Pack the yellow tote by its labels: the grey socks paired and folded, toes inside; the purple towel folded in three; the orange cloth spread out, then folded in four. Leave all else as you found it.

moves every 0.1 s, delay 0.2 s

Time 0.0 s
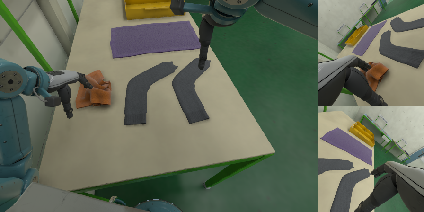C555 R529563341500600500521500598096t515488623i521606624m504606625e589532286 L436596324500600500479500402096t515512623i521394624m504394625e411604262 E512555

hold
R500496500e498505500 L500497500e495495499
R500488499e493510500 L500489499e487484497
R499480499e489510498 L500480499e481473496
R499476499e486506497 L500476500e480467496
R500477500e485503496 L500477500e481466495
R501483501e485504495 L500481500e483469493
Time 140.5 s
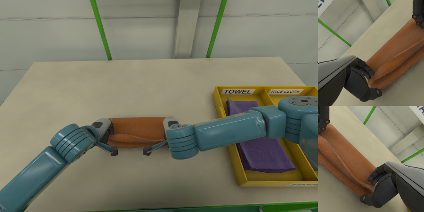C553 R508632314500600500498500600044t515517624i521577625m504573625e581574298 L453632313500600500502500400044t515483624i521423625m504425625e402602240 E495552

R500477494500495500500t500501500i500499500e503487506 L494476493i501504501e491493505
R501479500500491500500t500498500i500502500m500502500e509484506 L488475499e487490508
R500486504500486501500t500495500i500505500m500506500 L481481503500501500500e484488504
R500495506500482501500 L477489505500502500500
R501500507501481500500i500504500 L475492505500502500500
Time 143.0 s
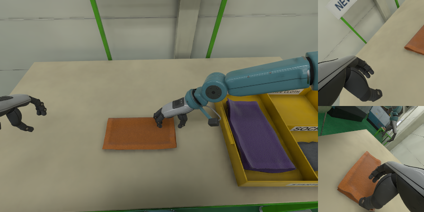C553 R510623324495600500400495505058t515511624i521583625m504583625e594541302 L397606319500600499488499401047t515484624i521422625m504423625e369566227 E495552

L498499501
hold
hold
hold
R499507499
R498515498
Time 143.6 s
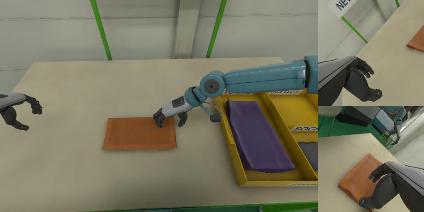C553 R510623324495600499400495497058t515511624i521583625m504583625e595545302 L394605319499600499487499401047t515484624i521422625m504423625e369565227 E495552

R498522498e494511502
R499524499501501501500e495512501
R499521499e496512500
R500516500500500500500e496510500
R500508500
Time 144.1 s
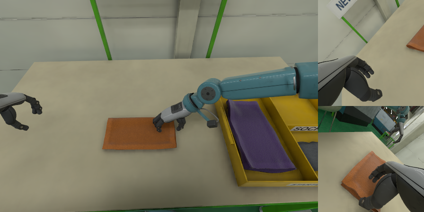C553 R509631324495600500400495498058t515511624i521583625m504583625e593549302 L394605319499600499487499401047t515484624i521422625m504423625e369564227 E495552

R500504500
hold
Rm501500501
hold
Rm501501501
Ri500501501
Rt500506500i500495500m500495500
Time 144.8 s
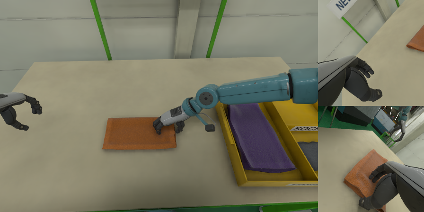C553 R509635324494600500400494498057t515511624i521583625m504583625e592552302 L394605319499600499487499401047t515484624i521422625m504423625e369565227 E495552

R501504499
hold
R501504500500500500500t500504500i500495500m500495500
R501505500t500504500
R500505500i500495500m500495500
R499505499499500500500t500504500i500495500m500496500
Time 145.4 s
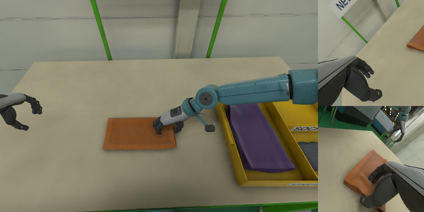C553 R508635324493600500400493498048t515515624i521579625m504578625e592552302 L394605319499600499487499401047t515484624i521422625m504423625e369565227 E495552

R499505499t500504500i500495500m500496500
R499505499t500505500i500495500m500496500
R498505499500500501500i500495500m500496500
R498505499t500505500i500495500m500496500
R499505499t500505500i500495500m500496501
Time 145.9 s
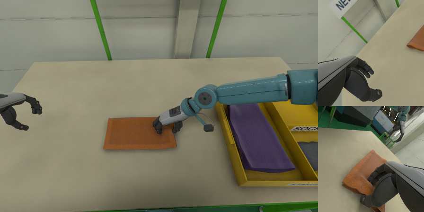C553 R507634324492600500400492498041t515517624i521573625m504573625e591552302 L394605319499600499487499401047t515484624i521422625m504423625e369565227 E495552

R498505499499500501500t500505500i500495500m500496501
R498505499499500502500t500506500i500495500m500496500
R498506499t500506500i500495500m500495500
R499506499500500502500i500495500m500495500
R498506499500500502500t501507500i500494500
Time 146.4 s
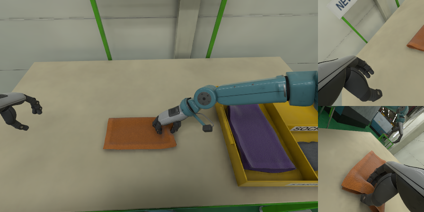C553 R506634324490599500401490498033t515519625i521567626m504567625e591554302 L394605319499600499487499401047t515484624i521422625m504423625e369565227 E495552

R498506499500500503500t501507500i500494500m500495500
R498506499499500503500t500508500i500494500m500495500
R499507499499500504500t500508499i500493499m500495500
R498507498500500505500t500508499i500493499m500495500
R498507498500500506500t500508500i500493500m500495500
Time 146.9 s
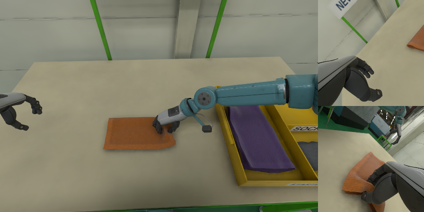C553 R504634324486599500401486498021t515525625i522560626m504560626e592556302 L394605319499600499487499401047t515484624i521422625m504423625e369565227 E495552

R498507498499499506500t500506500m500495500
R499507498499499506500t500506500i499494500m500495500
R498508498499500505500t500507499i499492498m500494499
Rt500502500m500494500
R499508498500500502500i500496498m500494499
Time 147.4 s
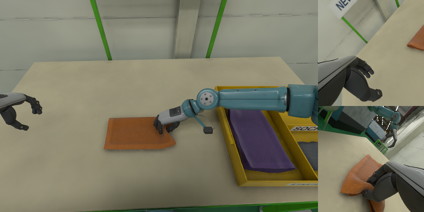C553 R503634324477597500403477498009t515531625i521554627m504554626e594561298 L394605319499600499487499401047t515484624i521422625m504423625e369565227 E495552

Ri500496499m500493499
R500508498t501510498i499493498m500497498
R499507498499500499500t502516496i499489496m500495497
R496503498499500496500t502522493i498485494m500494495
R491496498500499491500m500493496
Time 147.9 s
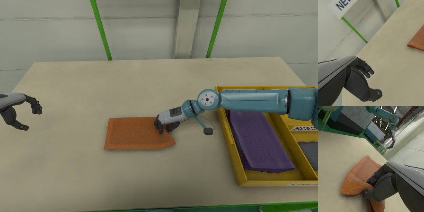C553 R503634324475597500403475498007t515530625i521552626m504551627e595563297 L394605319499600499487499401047t515484624i521422625m504423625e369565227 E495552

R487487498500499487500e475459523
R485480499500500485500e468450524
R483475500500501487500e466453519
R479473500500500491500
R479474500501500495500
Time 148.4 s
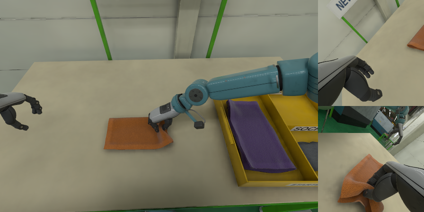C553 R498628323494600500400494498005t514531625i520551626m503551626e585548306 L394605319499600499487499401047t515484624i521422625m504423625e369564227 E495552

R483480499
R489488499
R495495500
hold
hold
